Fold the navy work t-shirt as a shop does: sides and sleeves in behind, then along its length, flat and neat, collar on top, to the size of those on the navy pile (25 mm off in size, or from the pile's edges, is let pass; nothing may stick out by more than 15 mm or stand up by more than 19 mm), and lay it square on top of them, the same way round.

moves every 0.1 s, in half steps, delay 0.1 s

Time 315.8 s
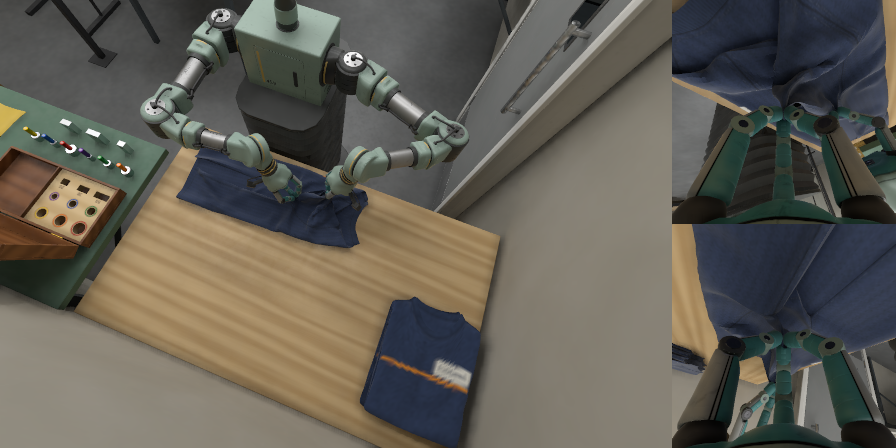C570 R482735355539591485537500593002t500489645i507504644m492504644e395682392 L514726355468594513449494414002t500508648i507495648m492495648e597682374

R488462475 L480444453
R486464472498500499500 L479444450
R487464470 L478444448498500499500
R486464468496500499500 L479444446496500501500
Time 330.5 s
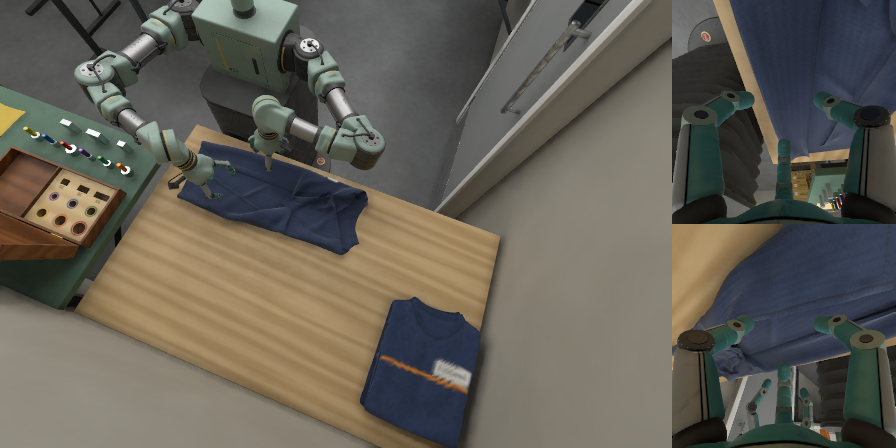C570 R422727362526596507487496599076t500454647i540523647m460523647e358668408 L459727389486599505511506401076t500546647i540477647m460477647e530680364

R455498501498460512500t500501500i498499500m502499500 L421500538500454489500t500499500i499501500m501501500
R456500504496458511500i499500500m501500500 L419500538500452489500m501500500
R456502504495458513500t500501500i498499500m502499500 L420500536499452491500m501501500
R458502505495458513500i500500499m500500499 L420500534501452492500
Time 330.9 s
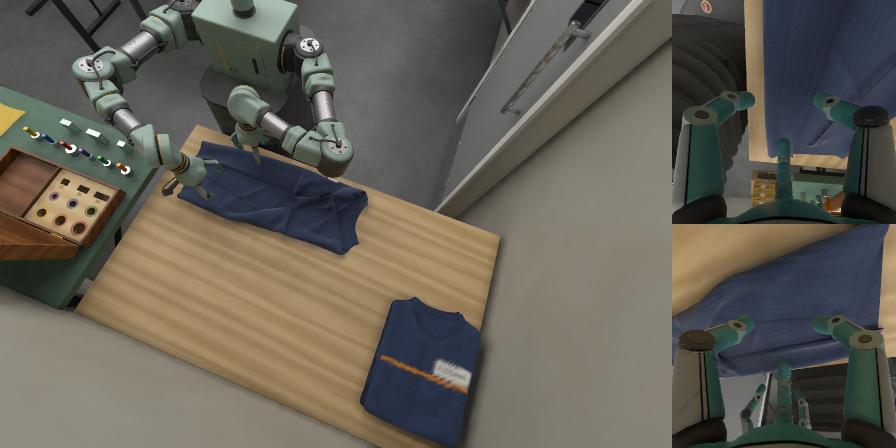C570 R414728362517598511464496593074t500455647i539522647m462522647e358664409 L446727395492600502538505408074t500545647i539478647m461477647e508679359

R460504505495460513500t500501500 L421502532501454492500t500499500i498501500m501501500
R463504508495460513500 L422502530501454492500i499500500
R467506510495458513500 L424502531499454491500
R472506514498460512500i500500501m500500501 L426502529498456493500
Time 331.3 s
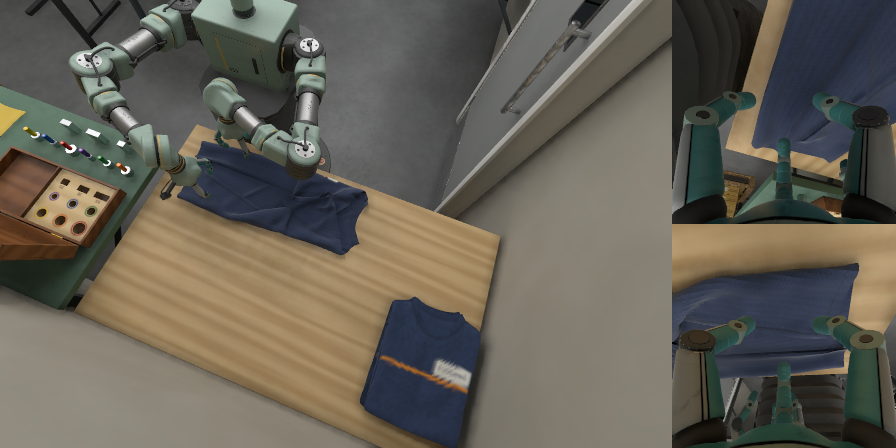C570 R407729362505599511441494581073t500455647i538522646m462522646e358661410 L432728400497600500564502423072t500545647i538478647m462478647e488680359

R478506516498462512500t500501499i499499500m501499500 L431502529500460494500t500499500
R481508517498466512500t500501500m501500501 L434504526499466496500
R483510517500468511500 L436504524501472498500
R485512518500470511500 L438506525500476500500
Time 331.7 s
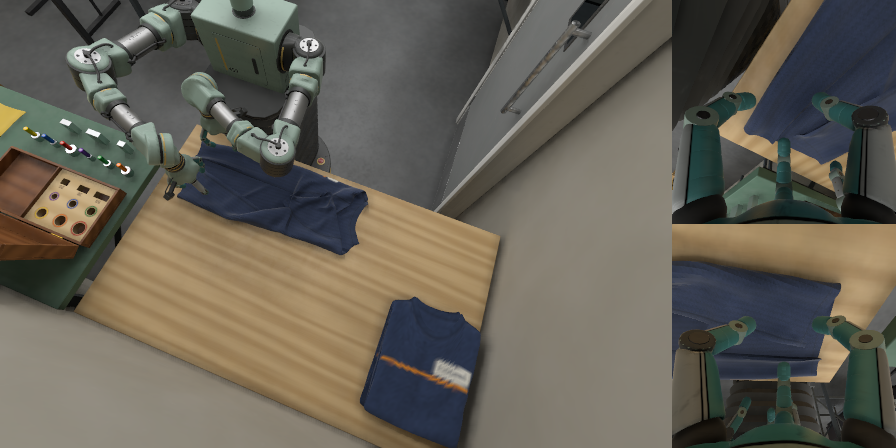C570 R403731365497599510426491566071t500456647i538522646m462522647e358659410 L420729405501600500579499439072t500544647i538478647m462478647e473681362

R485512518500470511500 L441508524499476502500m501500500
R488514517500470511500 L443510525499478502500
R487516519500470511500 L443510523499478502500
R492516518501472509500 L446510521500478500500
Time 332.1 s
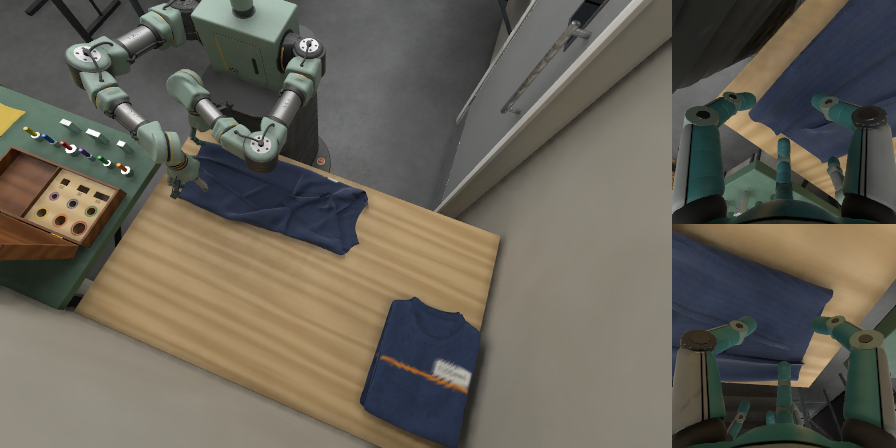C570 R400733367490599510417486554071t500456647i538522646m462522647e359658410 L411731408500600500586500449072t500544647i538478647m462478647e463683365

R493516519501472509500 L451510519500478500500
R497516516501476509500 L459510515499480502500
R497512514501480509500 L468508514499484502500
R500508511500486506500 L478504509499490502500
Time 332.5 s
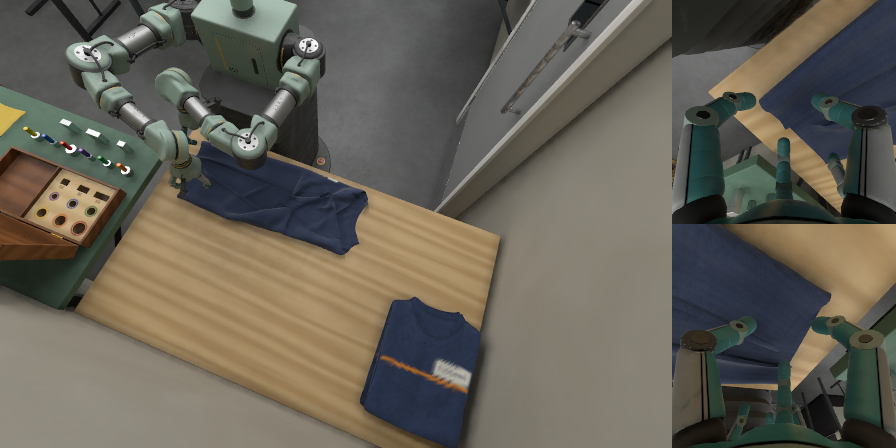C570 R399736370483598508411481541071t500456647i538522646m462522647e359658410 L403733411501600500591500460071t500544647i538478647m462478647e456685369

R499504508 L485502507500494500500
R501502504499496502500 L494500504500496500500
R501500504500498500500
hold
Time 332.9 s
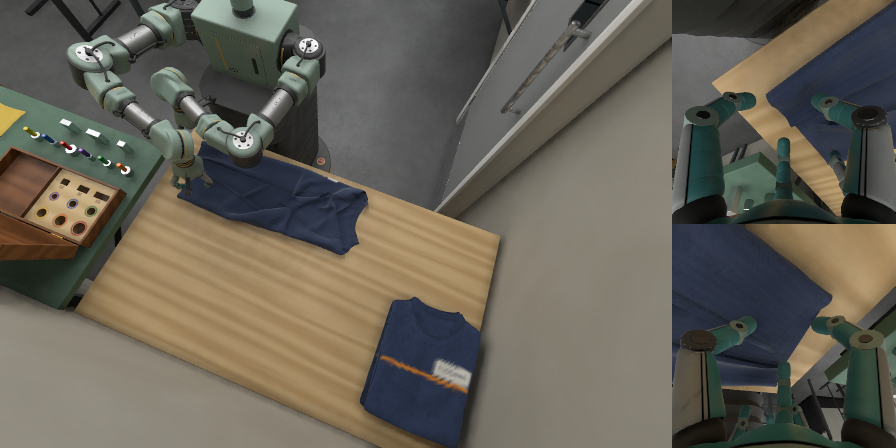C570 R398737370481598507409479536071t500456647i538522646m462522647e360658410 L400733412500600500593500463071t500544647i538478647m462478647e454685370

L502498501
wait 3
R502498501
R504498499
L504496501
hold
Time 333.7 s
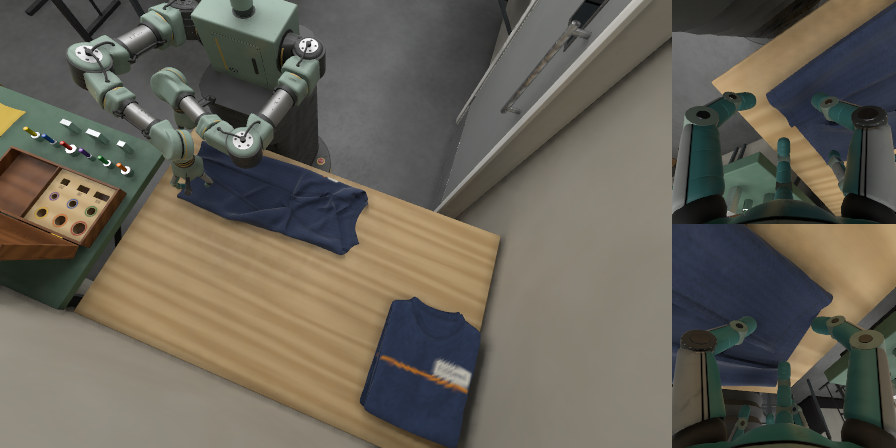C570 R399737370481598507409479536071t500456647i538522646m462522647e360658410 L400734412500600500593500464071t500544647i538478647m462478647e454685370

hold
L502498501
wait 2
R501502503
R501508503
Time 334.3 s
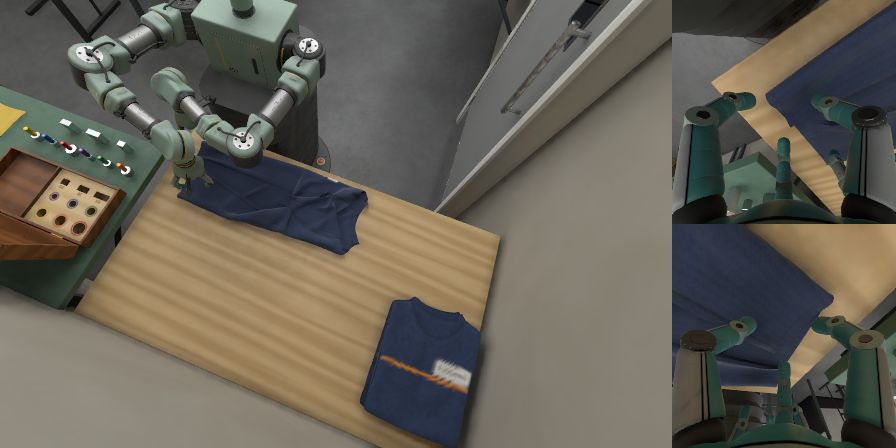C570 R399737370481598507409479536071t500456647i538522646m462522647e360658410 L401733412500600500593500464071t500544647i538478647m462478647e454685369

R499520502
R499530502
R499536502
R502536501
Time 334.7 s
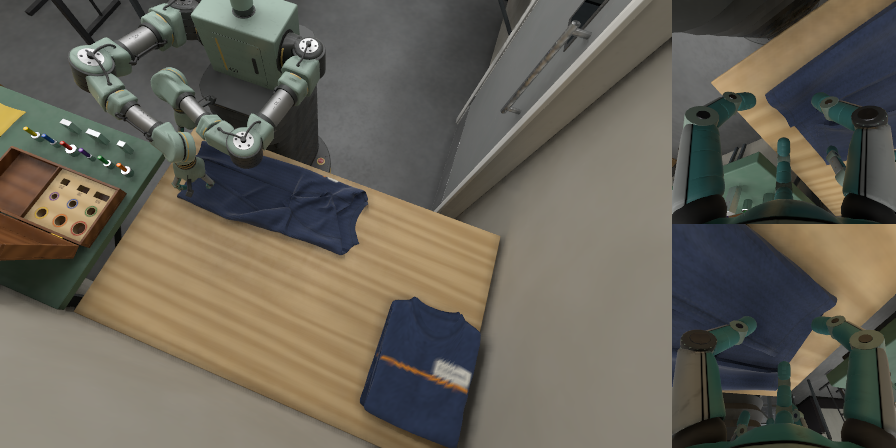C570 R399741370481598508409479536071t500456647i538522646m462522647e360661409 L401733412500600500593500464071t500544647i538478647m462478647e454685369

R501530503
R501520503
R499510504
R494504504
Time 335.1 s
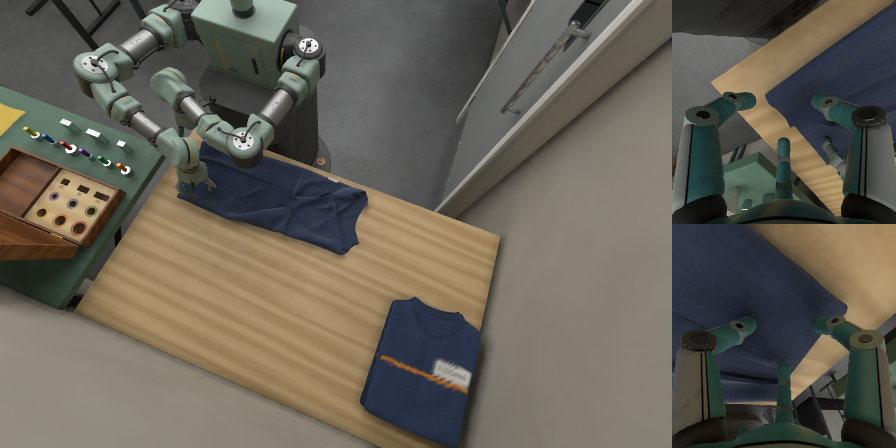C570 R399746370481598508409479536071t500456647i538522646m462522647e360664408 L401733412500600500593500464071t500544647i538478647m462478647e454685369

R487500506
R482498511
R475498512
R471498515
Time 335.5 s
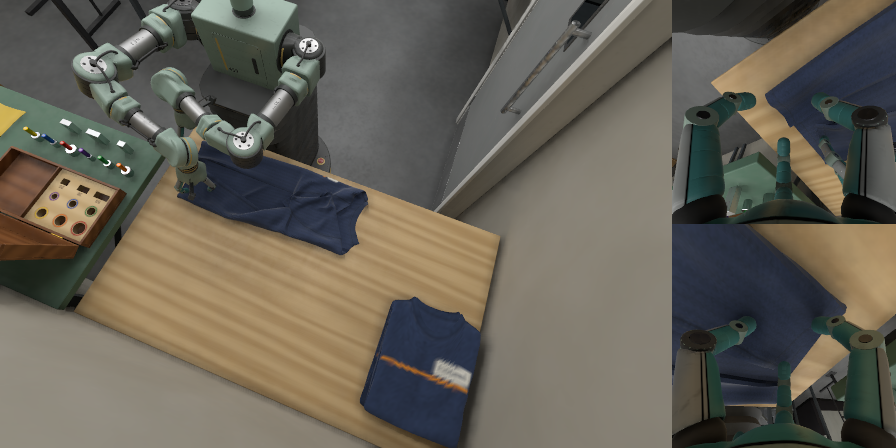C570 R397747371481598507409480536071t500456647i538522646m462522647e357664410 L401733412500600500593500464071t500544647i538478647m462478647e454685369

R469498517t500501499
R469498517
R471498515
R476498513t500501500
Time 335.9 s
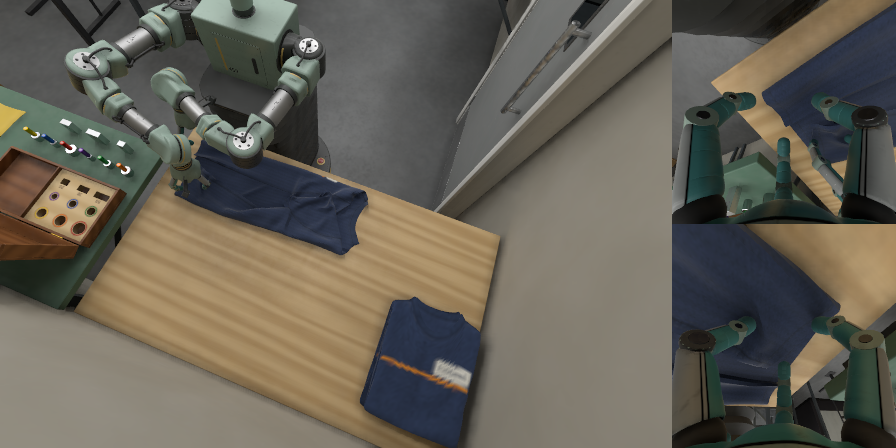C570 R391747374481598507409480536071t500456646i538522646m462522647e352663412 L401733412500600500593500464071t500544647i538478647m462478647e454685369

R482498509
R487498506t500502500
hold
R499498504t500502500
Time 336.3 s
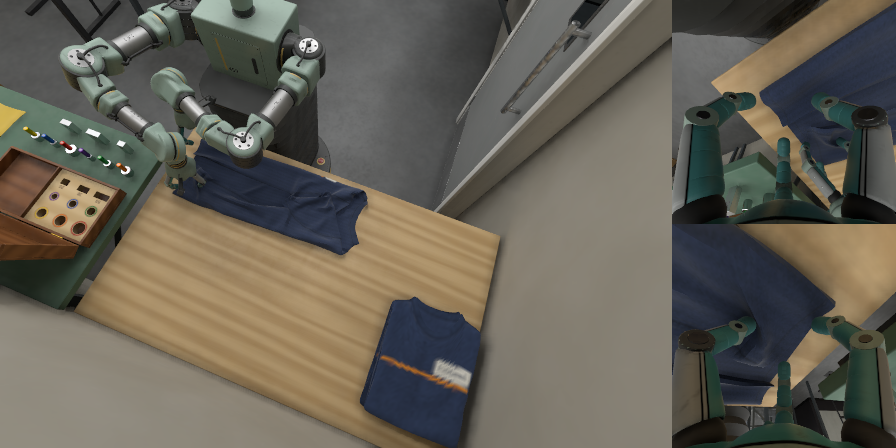C570 R388747375481598507409480536071t500456646i538522646m462522647e350663414 L401733412500600500593500464071t500544647i538478647m462478647e454685369

hold
R501498503
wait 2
R501494503 L497502501
R499490502499500497500 L493506502
R499482502498500495500t500500501 L483514500499500497500
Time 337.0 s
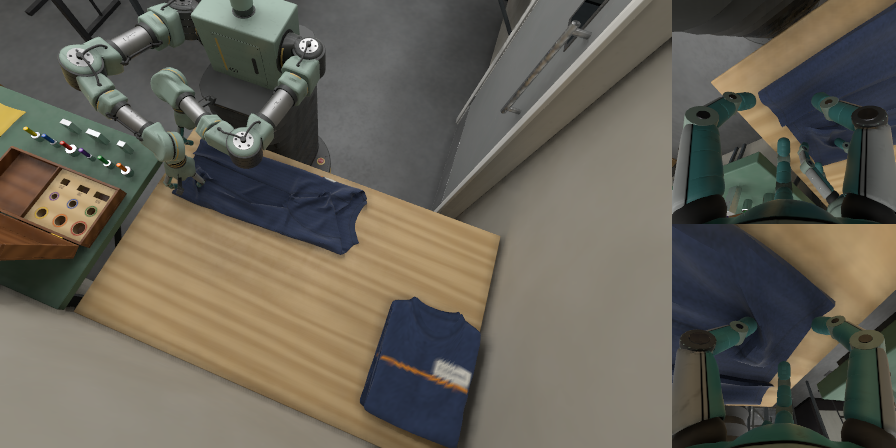C570 R388746375481598507409480536070t500457646i538522646m462522647e350662414 L400734412500600500593500464071t500544647i538478647m462478647e454686370

R496476501496500492500 L475520500
R494478500495500490500t500499500 L468528500497500497500
R488482498495500485500 L468532500497500497500m499500500
R479494499492500480500 L473532499498500495500
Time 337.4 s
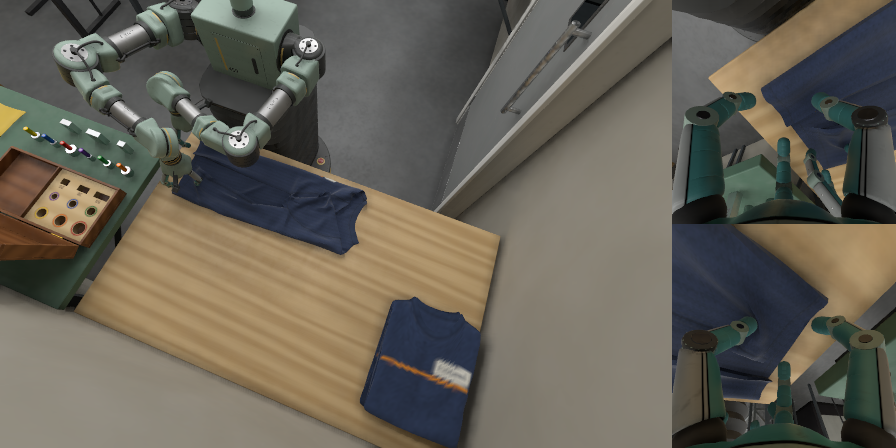C570 R387743375487599505408486536071t500457647i538522646m462522647e346662417 L395738411502600499593497464071t500544647i538478647m462478647e450687372

R468502500491500476500t500499500 L477532498
R467508503490500473500 L487530500499500497500
R471510503490500475500 L493530502499500497500
R484514503493500483500 L499526502
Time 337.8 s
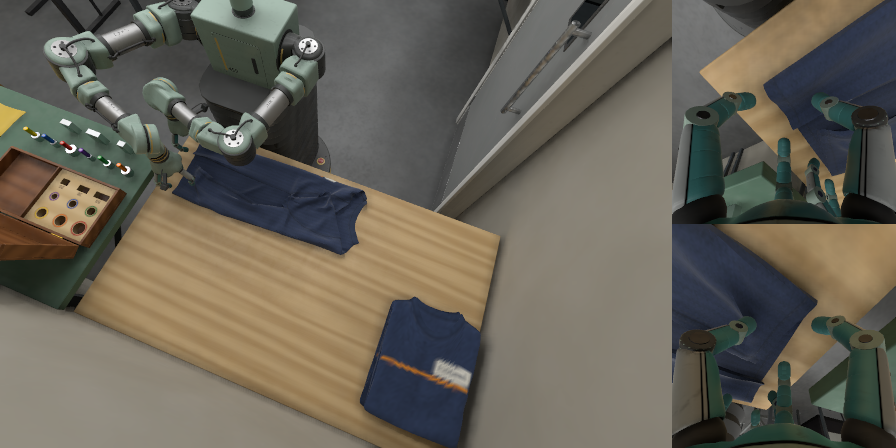C570 R382744375501600500407501537071t500456647i538522646m462522647e335666425 L392744411505600498593495463072t500544647i538478647m462478647e448690374

R496518501 L502526501
R502520501 L504522499
R502520501 L504520499
R502516501 L504512501
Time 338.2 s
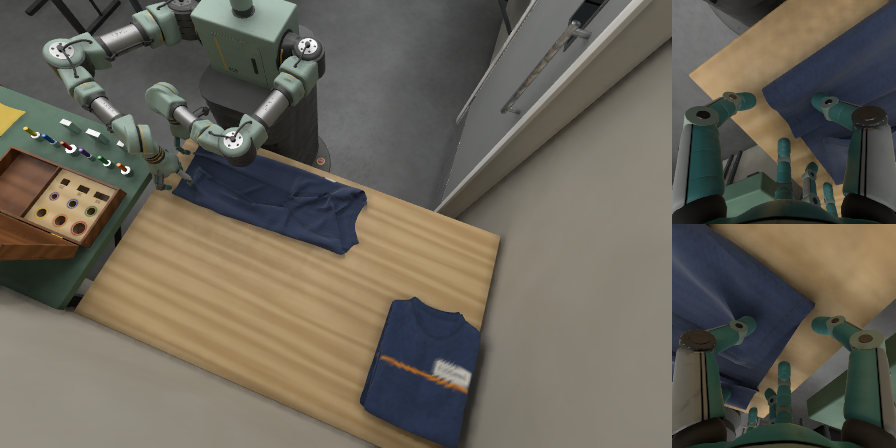C570 R381748375505600498407505537071t500456647i538522646m462522647e333670426 L392749411505600498593494464072t500544647i538478647m462478647e448693374

R501512503 L501508503
hold
hold
Rm499500500 Lm501499500
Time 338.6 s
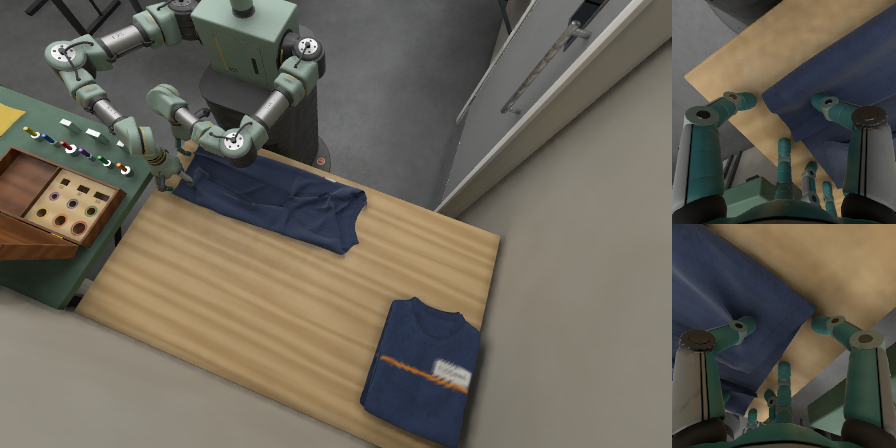C570 R381749375505600498407505537071t500456647i538522646m463522647e333671426 L392749411505600498593494464071t500544647i538478647m462479647e447693374

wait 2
R504500499t500502499i498499500m502498499 L506500500t500498500i498501500m503501500
R507498498t500506499i494496499m507495499 L509500499t500494499i493504499m507504499
R511498500498500499500t500509498i489494498m512493497 L511500498t500490498i488507498m512507498
R511498498t500509499m510494498 L511500498t500491498
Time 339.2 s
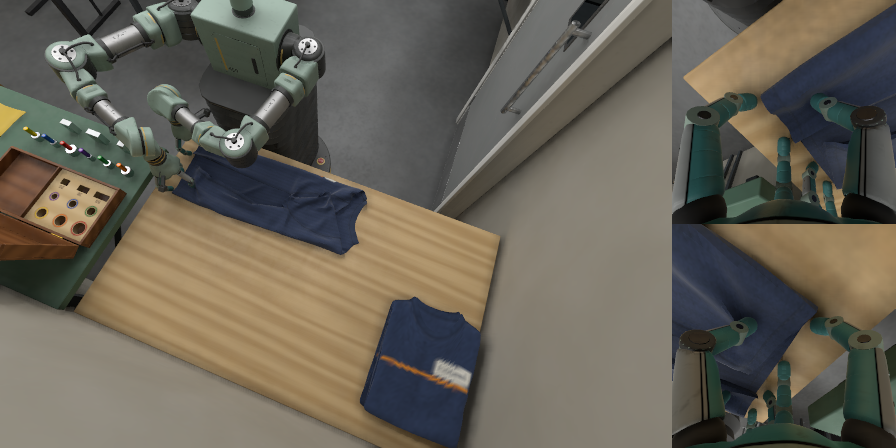C570 R382750374505600498407506537056t500462645i531518645m470517645e333671425 L393750411505600498593494464056t500537646i530482645m470483645e448693374

R511498500499500497500t500511498i487493497m513493497 L511498498499500497500t500489498i488507497m512507497
R510496497t500510499i489494498m511494498 L509498499t500489498i489507497m511506497
R509496499t500510499i490494498m510494498 L509496499t500489498i490506497m510505497
R511496498t500508499i492496499m508495499 L509496499t500491498i492505498m508504498
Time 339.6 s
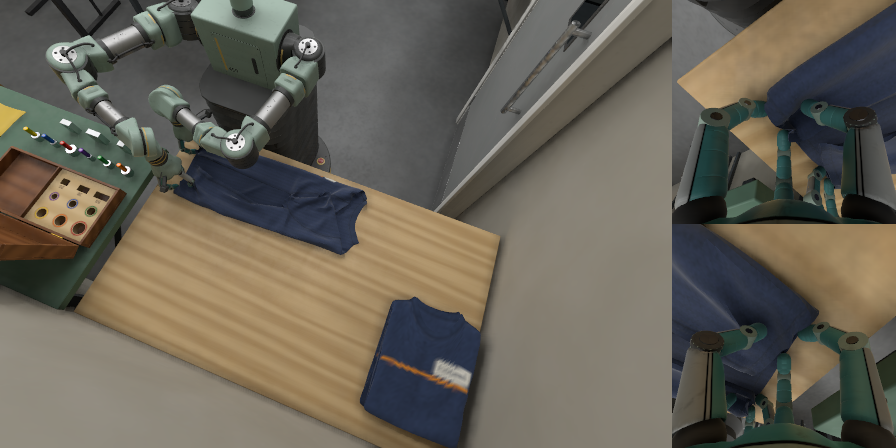C570 R383750374506600498407507537030t500474644i519511643m482511643e334671425 L394750410507600498593493464030t500526644i518490642m481489642e449693373

R511498498499500497500t500508499i493496499m507496499 L511496498498500499500t500493499i494503499m506504499
R511498498t500507499i494496499m506496499 L511498498499500497500t500494499i495503499m505503499
R511498500499500497500t500506499i495497499m505497499 L511498498t500495500i496502500m504503500
R511496500499500497500t500506499i495497499m505497499 L509498499499500497500t500495500i496503500m504503500
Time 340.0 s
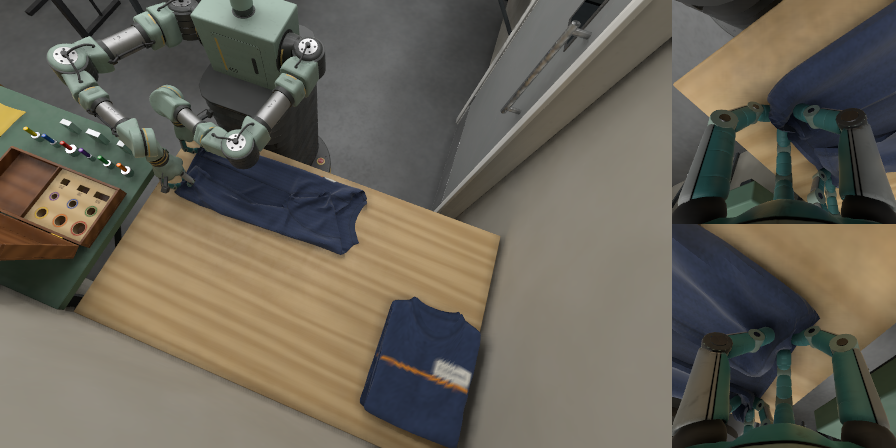C570 R384750373507600497407508537016t500481643i513507642m488507642e334672425 L396750410508600497593492464017t500519643i513492642m487492641e449693373

R511496500499500497500t500505499i496497499m505497499 L510498497499500497500t500496500i496502500m504502500
R511498498499500497500t500505499i496498499 L510498497499500497500t500495499i496503499m504502499
R509498499499500497500t500504499i496498499m504498498 L511498498499500496500t500495499i495503499m504503499
R509498499498500495500t500504499m504498498 L511498500498500495500m504503499
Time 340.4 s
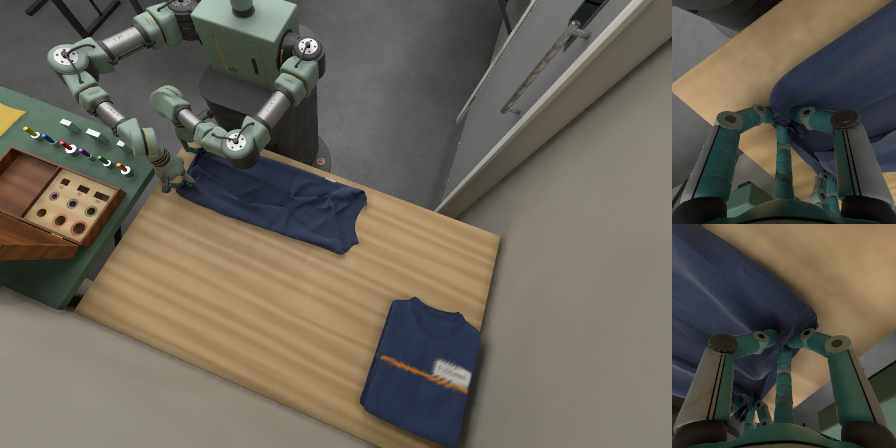C570 R386749373509600496407510537007t500486643i509506641m491505642e334672424 L397750409509600496593490464008t500514643i509494642m490494641e450692373

R509498499498500495500 L511498500498500495500t500496500i496502499m504502499
R509498499498500495500t500504500i497498499m504497499 L509498499498500495500t500496499i496503498m504502499
Lt500495499i495503498m505502498
R506498500499500497500i497497499 Lm505503498
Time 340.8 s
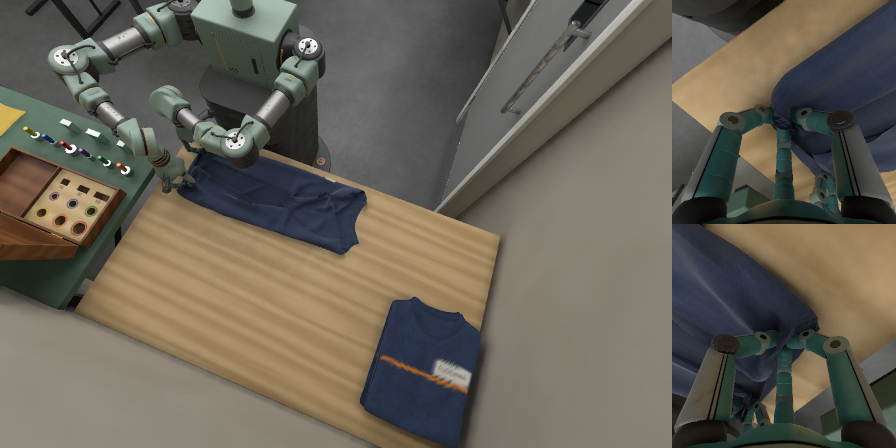C570 R387749372512599495408513536005t500487643i508506642m493505642e333673425 L398750409512599495592487464006t500513643i509495642m492495642e449691373

Rt500505498i496496498m505496498 Li494503498
Ri495496498 Lt500495498i494504497m505503498
R502498501 Lm506503498
Rt500506498m505496497 Lt500494498i493504497m506503497
hold
Ri495496497
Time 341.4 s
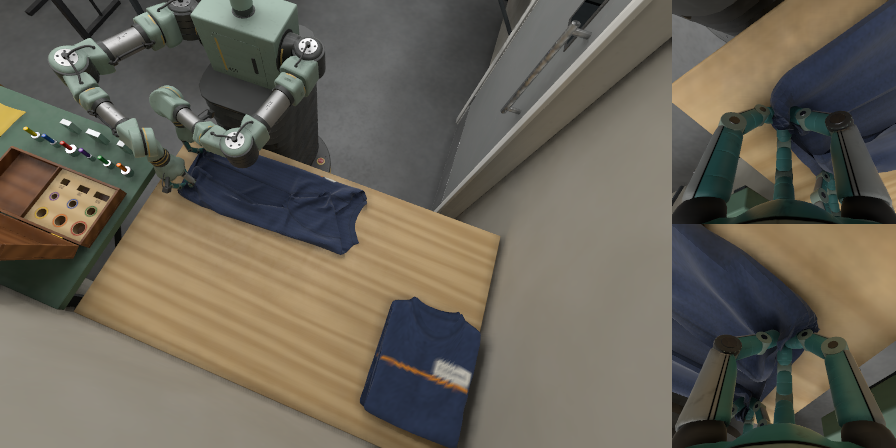C570 R387749372513599495408514536004t500487644i507505643m493505643e333674425 L398750409512599495592487464005t500512645i508495644m492495643e449691373

Rm506496497 Lt500494497m507504497
Ri494496497 Lt500493497i492505496
Rt500506497
Lm507504496
hold
Lm508504496
R502496501t500507497 L504498501
R501492503 L502494501
R499486502501500503500m506495496 L501486503
R499476504 L499476504501500503500i491505495
R496468505502500505500 L496468505502500505500t500492497
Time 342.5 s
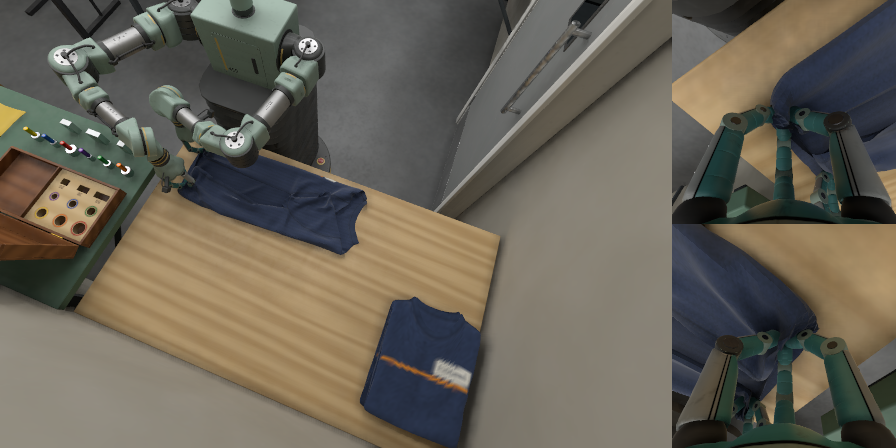C570 R387748372512599495408513536003t500488644i507505643m493505643e333672425 L398749409512599495592487464004t500512645i508495644m492496643e449690373

R494460506502500507500i494495496 L496460505502500507500
R493454508502500507500 L496456505502500507500
R493452508504500508500 L496454505502500507500t500492496i491506495m508505495
R494452506503500510500 L496452505504500508500
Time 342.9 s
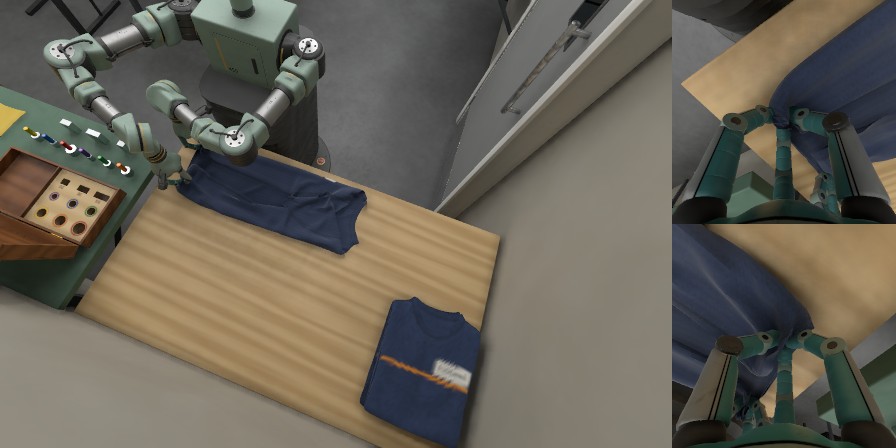C570 R386742373509600496407510537003t500488644i507505643m493505643e334667426 L397742409509600496593490464004t500511645i508495644m492495644e450686372

R494454506505500510500 L498452506505500510500
R494456506505500510500 L500454506505500510500
R495458507503500510500 L500458506503500510500
R496464505504500508500 L500466506502500507500
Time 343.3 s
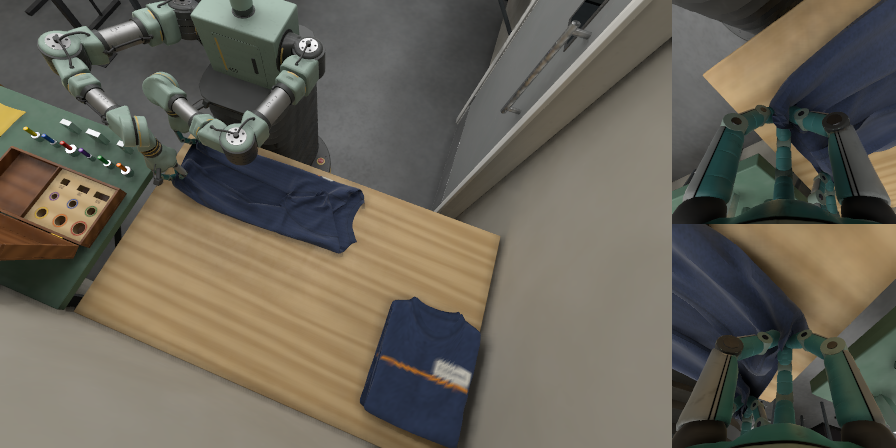C570 R384735374504600499407504537003t500488644i507505643m493505643e336661426 L396735410503600499593496463004t500511645i508495644m492495644e451683371

R498474506502500507500 L501474504502500505500
R499484504 L501484504
L501492503501500503500
L502496501
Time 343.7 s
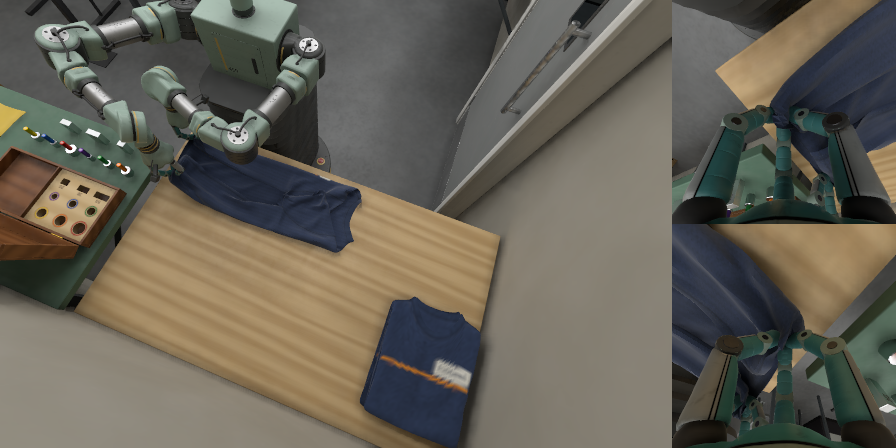C570 R383731375500600500407500537003t500488644i507505643m493505643e337658426 L396731411501600500593500463004t500511645i508495644m492495644e452682371

hold
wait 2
R504490499 L506492502
R509482499 L508484501
R516468497501500503500 L516468497499500502500
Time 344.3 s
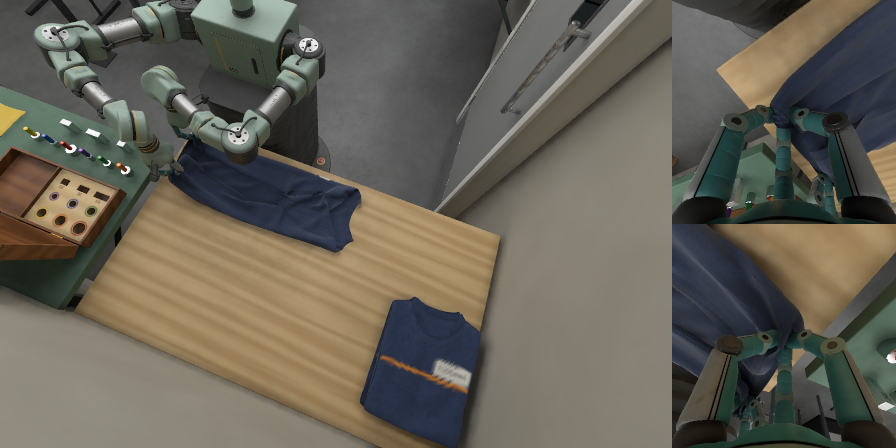C570 R383731375500600500407500537003t500488644i507505643m493505643e337657426 L396731411500600500593500463004t500511645i508495644m492495644e452682371

R522454497 L523454495501500503500
R530442493501500504500 L530440492501500504500
R535434491502500505500 L537434490502500505500
R539432490502500507500 L542432489502500507500
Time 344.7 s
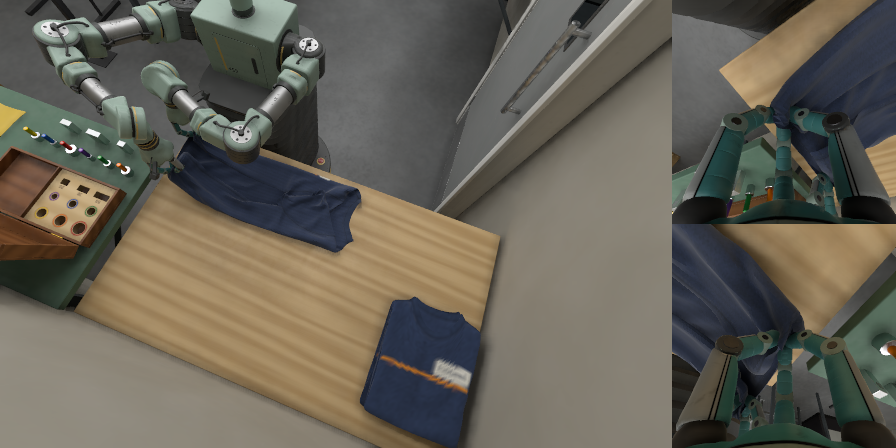C570 R387722373498600501407498537003t500488644i507505643m493505643e341652424 L400722409498600501593502463004t500511645i508495644m492495644e456677369

R544432488503500510500 L546432489504500508500
R549434487505500510500 L551434488505500510500
R551436486504500512500 L552438484505500510500e561488477
R549442487504500512500 L552444484505500510500
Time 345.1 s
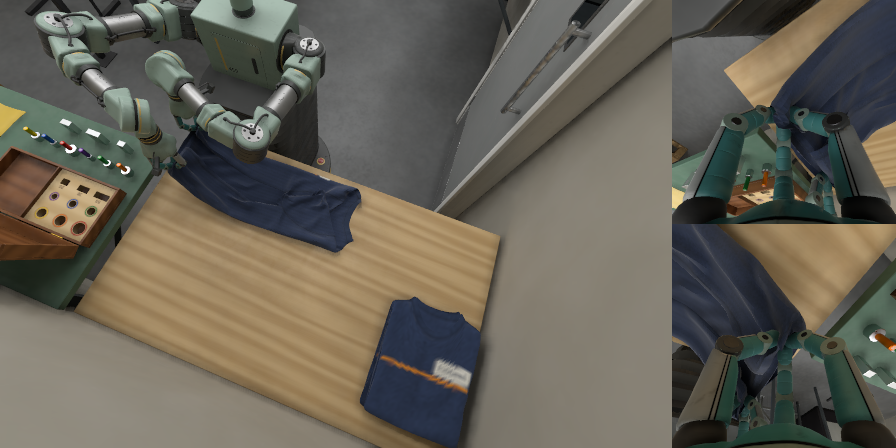C570 R393712371493600503407493537003t500488644i507505643m494505643e352644421 L406712407493600503593507464004t500511645i508495644m492495644e465672365

R546452489503500510500 L547452487503500510500
R537464492504500508500 L537464492502500507500
R525476494 L525474496502500505500
R513486498 L513486498
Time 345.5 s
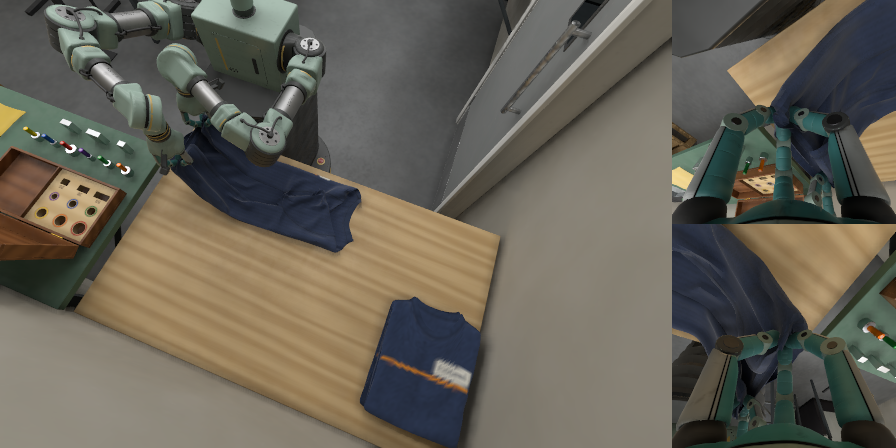C570 R401704369488599505408487536003t500488644i507505643m494505643e361639418 L414705405488599505592513464004t500511645i508495644m492495644e473671363

hold
R501496503
hold
hold
